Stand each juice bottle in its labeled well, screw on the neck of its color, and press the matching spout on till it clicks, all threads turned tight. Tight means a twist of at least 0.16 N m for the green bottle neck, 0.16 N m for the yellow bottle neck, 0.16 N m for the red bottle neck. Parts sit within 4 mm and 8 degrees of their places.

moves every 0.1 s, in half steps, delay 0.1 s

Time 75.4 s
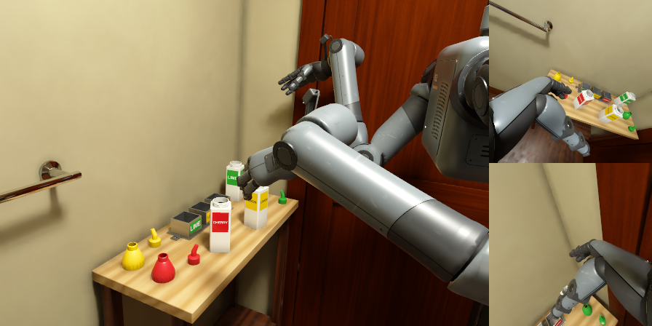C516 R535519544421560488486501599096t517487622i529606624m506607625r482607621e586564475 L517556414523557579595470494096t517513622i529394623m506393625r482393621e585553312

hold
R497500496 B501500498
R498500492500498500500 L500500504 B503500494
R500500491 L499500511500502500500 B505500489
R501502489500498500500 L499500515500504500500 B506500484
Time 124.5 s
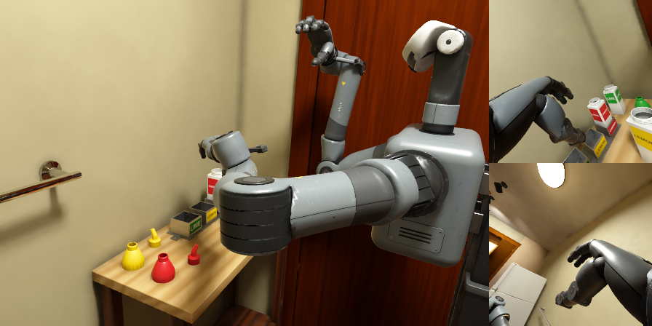C516 R542489479453532418473406478068t517504624i527589625m506589625r484589621e576586520 L484573484498581559546553429070t517496624i527411625m506410625r484410621e505549348

L523494520499490465500
L525496521497488464500
L526498519496488466500
L529500518496490466500
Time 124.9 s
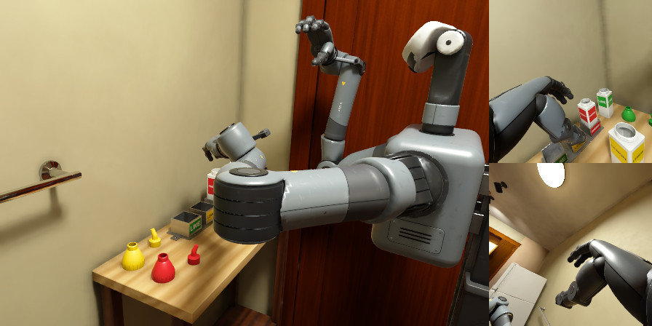C516 R542489479453532418473406479068t517504624i527589625m506589625r484589621e576586520 L490572488516580558564537433070t517496624i527411625m506410625r484410621e503548353

L532498517494490465500
L534500516491488466500
L535502515490488467500
L535508515489488469500e489490524
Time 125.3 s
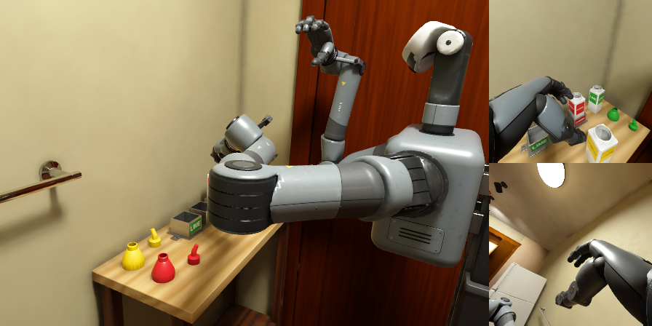C516 R542489479453532418473406479068t517504624i527589625m506589625r484589621e576586520 L498572492531577556577514437070t517496624i527411625m506410625r484410621e500547358

L532532520493490476500
L530556525496494486500
L520560522498498495500
L514550517
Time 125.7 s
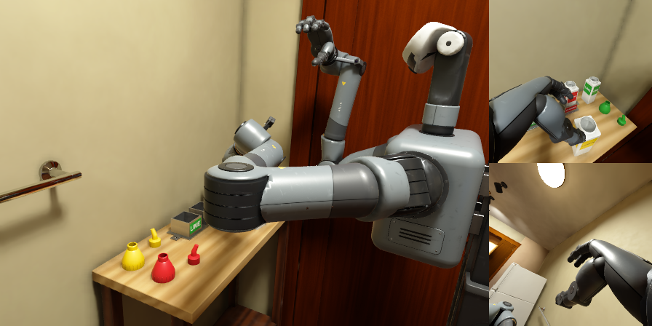C516 R542489479453532418473406479068t517504624i527589625m506589625r484589621e576586520 L505580496540574554581499442070t517496624i527411625m506410625r484410621e498550364

L507528508
L504508502
hold
hold
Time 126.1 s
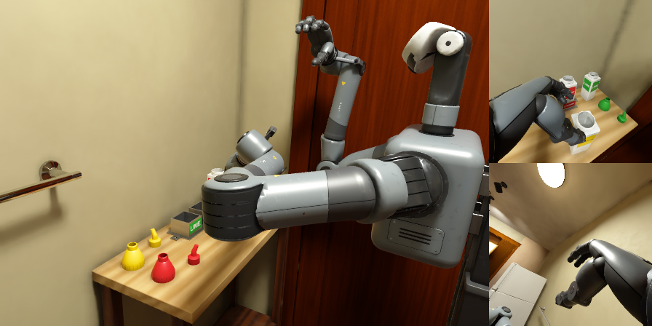C516 R542489479453532418473406479068t517504624i527589625m506589625r484589621e576586520 L506585498540574554581499442070t517496624i527411625m506410625r484410621e497555367

hold
hold
hold
L499498502
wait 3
L512522511
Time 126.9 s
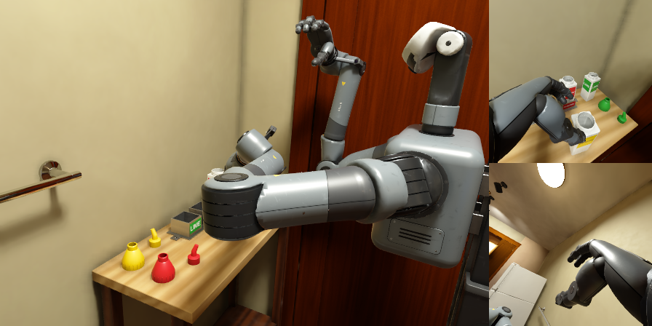C516 R542489479453532418473406479068t517504624i527589625m506589625r484589621e576586520 L506585498540574554581499442070t517496624i527411625m506410625r484410621e497555367

L522548521500502500500
L525560530
L522562530
L520554527e503540529
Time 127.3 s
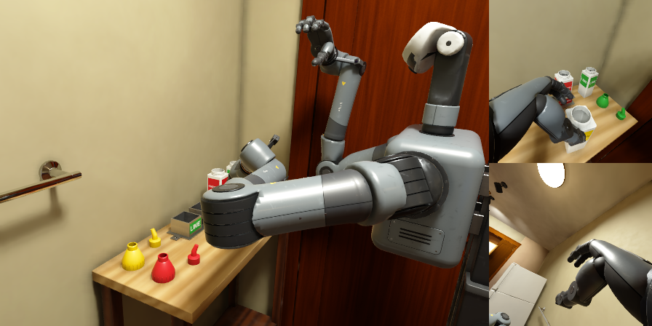C516 R542489479453532418473406479068t517504624i527589625m506589625r484589621e576586520 L510595503540574554581499441070t517496624i527411625m506410625r484410621e497565373

L516540520
L509522512
hold
hold
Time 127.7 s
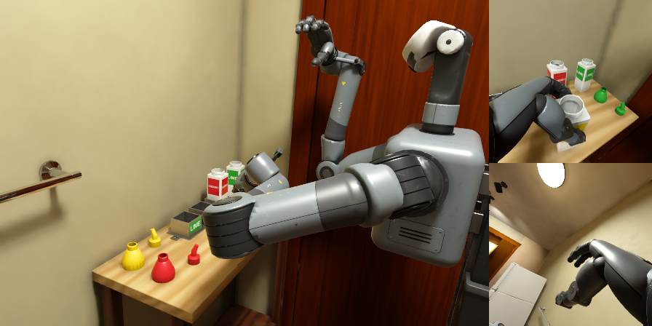C516 R542489479453532418473406479068t517504624i527589625m506589625r484589621e576586520 L513602506540574554581499441070t517496624i527411625m506410625r484410621e498569376

hold
L499500497t500495500i499506500m500506500r501506500
L499502497501500498500t500489500m500511500r501511500
L501500498i499506500m500505500
Lt500497500i499505500m500505500
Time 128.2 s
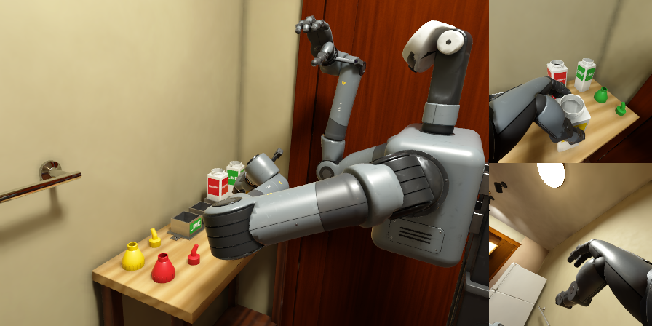C516 R542489479453532418473406479068t517504624i527589625m506589625r484589621e576586520 L513602506541574554581499441060t517492624i527415625m506416625r484415621e498569376

Lt500497499i500502500m500502499r500501500
Lt501487499i500507500m500505499r500502500
Lt502476497i499511499m500506499r500503500
L498494499t502474496i499513499m500508499
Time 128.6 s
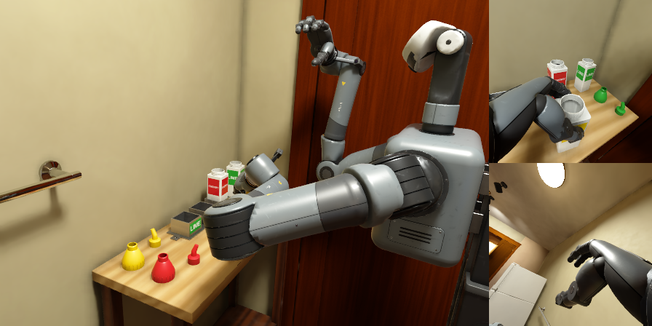C516 R542489479453532418473406479068t517504624i527589625m506589625r484589621e576586520 L513602506541573554581499441054t517489623i527419625m506419624r484419621e498569376

L493468501t502473495i499515498m500510498r500504499
L483442502500496500500
L455430503500492500500t501476496i499514498
L426436505500490500500t501477497i499513499r500503500e491448500
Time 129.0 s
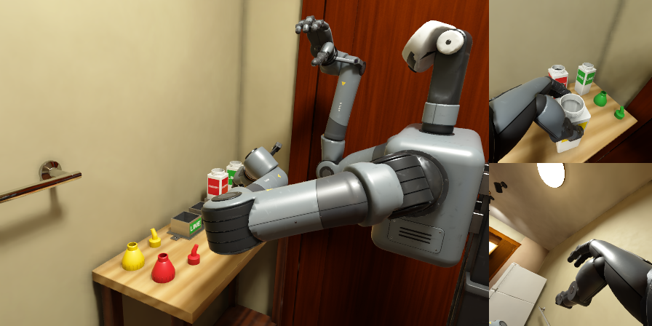C516 R542489479453532418473406479068t517504624i527589625m506589625r484589621e576586520 L511596506540573555582499442052t517488624i527419625m506419625r484419621e497565376

L407446508499490502500t501479497i499512499m500508499e492448507
L398458508499488502500t501481497i499510499
L395466509500488500500t501483498i499509499m500507499
L398472508500490500500t501484498r500502500
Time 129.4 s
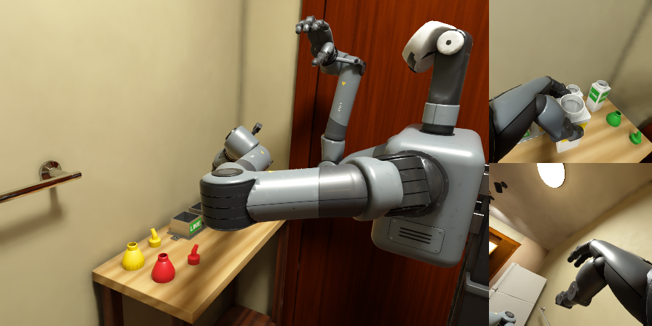C516 R542489479453532418473406479068t517504624i527589625m506589625r484589621e576586520 L492584508535574557586499449053t517488624i527419625m506419625r484419621e495555377

L405484507500490500500i499508499
L419498506500490500500
L446518503e499504515
L475530500501496503500e500508504
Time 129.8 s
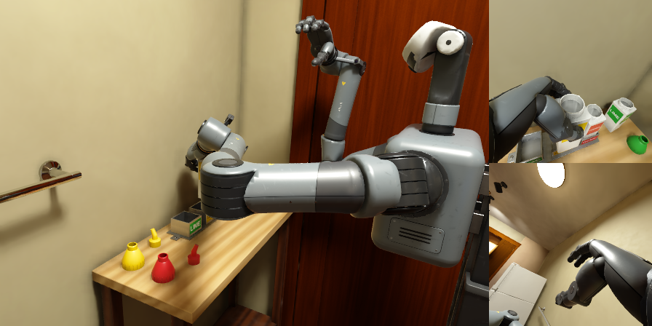C516 R542489479453532418473406479068t517504624i527589625m506589625r484589621e576586520 L471581510532574560589498455053t517489624i527419625m506419625r484419621e495553381

L493524501
L498508499
Lt501482498i499509499
hold
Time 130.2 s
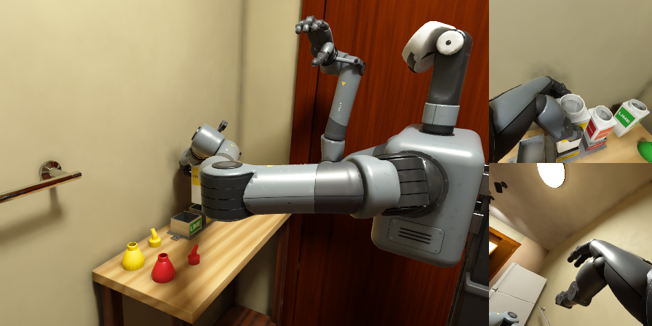C516 R542489479453532418473406479068t517504624i527589625m506589625r484589621e576586520 L468585511530574561590499457053t517489624i527419625m506419625r484419621e495554382

hold
hold
L503502499
L504508497502502501500
L503526499
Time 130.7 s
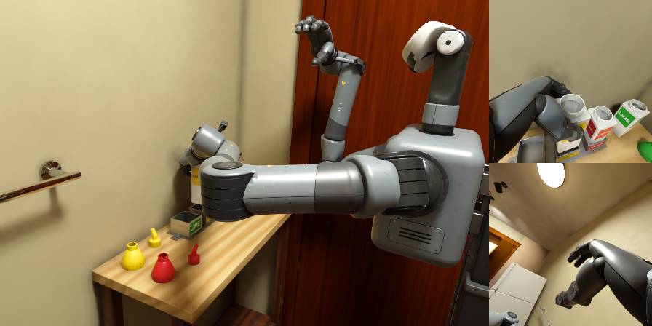C516 R542489479453532418473406479068t517504624i527589625m506589625r484589621e576586520 L468585511530574561590499457053t517489624i527419625m506419625r484419621e495554382

L501546498
L500556500
L500556500
L502548501
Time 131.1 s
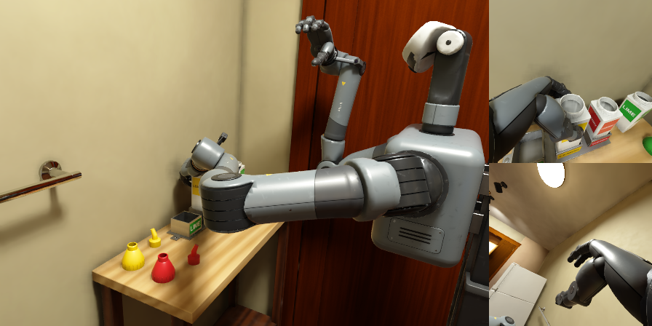C516 R542489479453532418473406479068t517504624i527589625m506589625r484589621e576586520 L468597511530573561590500456053t517489624i527419625m506419625r484419621e495561382

L500534500
L500518500
hold
hold
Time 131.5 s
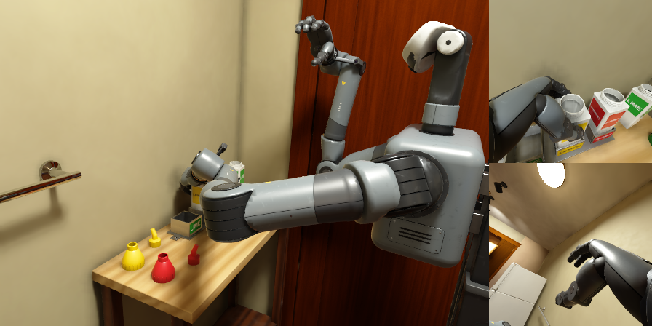C516 R542489479453532418473406478068t517504624i527589625m506589625r484589621e576586520 L468601511530573561590500456053t517489624i527419625m506419625r484419621e496564382

hold
Lt500487499i500507499m500505499
Lt500496500i500502500m500502500r500501500
Lt500501500i500499500m500499500r500499500
Lt500501500i500499500r500498500
Lt500501500i500498500m500498500r500498500
Lt500502500i500498500m500497500r500497500
Lt500505500i501495500m500494500r499494500
Lt500505500i501495500m500494500
hold
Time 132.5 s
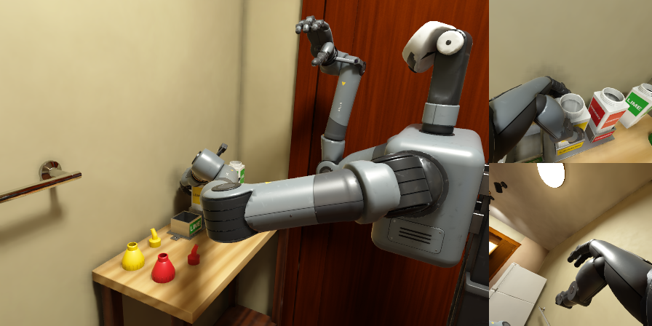C516 R542489479453532418473406479068t517504624i527589625m506589625r484589621e576586520 L468602511530573561590500456064t517494624i527414625m506413625r484413621e496564382

Lt500501500i500498500
hold
hold
L499494497
L493472485
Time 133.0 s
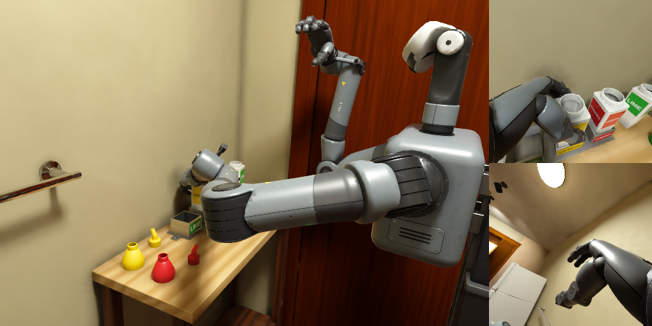C516 R542489479453532418473406479068t517504624i527589625m506589625r484589621e576586520 L468601510530573561590500456068t517496624i527411625m506411625r484411621e496564382

L489446474e497456473
L493428483500498500500
L505424507498496499500
L524444547498494499500
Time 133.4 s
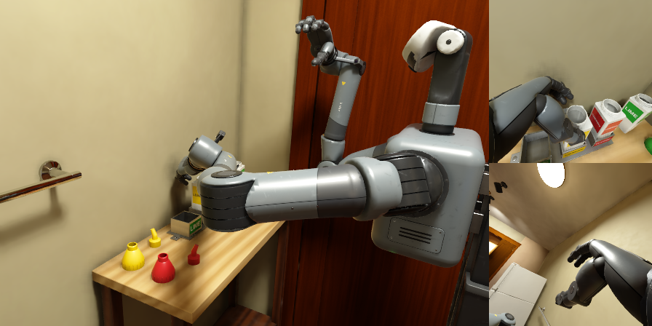C516 R542489478453532418473406478068t517504624i527589625m506589625r484589621e576586520 L466590507529573561590500457068t517496624i527411625m506411625r484411621e495557378

L540464581500494500500
L548480597500494500500e499502589
L548486599500492500500e505502599
L548490599500492500500e513502601
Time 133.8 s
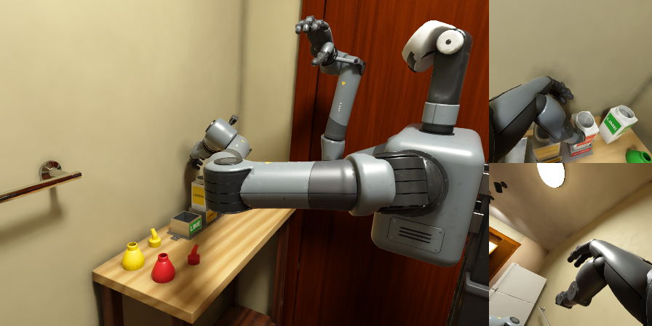C516 R542489479453532418473406479068t517504624i527589625m506589625r484589621e576586520 L475582524527574562592499461068t517496624i527411625m506411625r484411621e495555392

L548492597500492500500e521502598
L544500590499494502500e527500592
L540508581499494502500e531500585
L530518562500494500500
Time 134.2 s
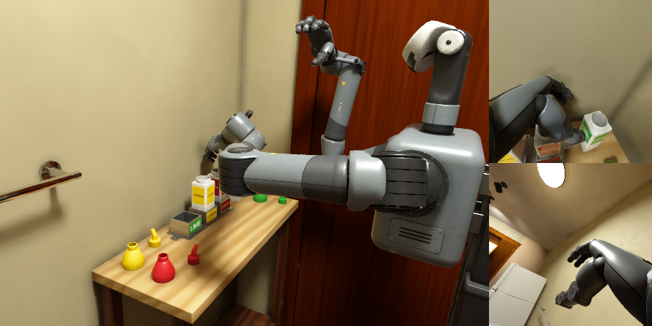C516 R542489479453532418473406479068t517504624i527589625m506589625r484589621e576586520 L486582547524574563594498466068t517496624i527411625m506411625r484411621e501555418

L517522539
L507518520
hold
hold
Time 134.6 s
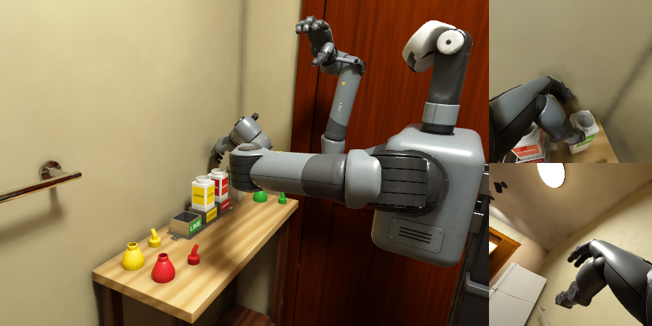C516 R542489479453532418473406479068t517504624i527589625m506589625r484589621e576586520 L489585553523574563595498468068t517496624i527411625m506411625r484411621e505557423

hold
L508522511t500501500i500499500m500499500r500499500
L513546523502500501500
L514560533r500499500
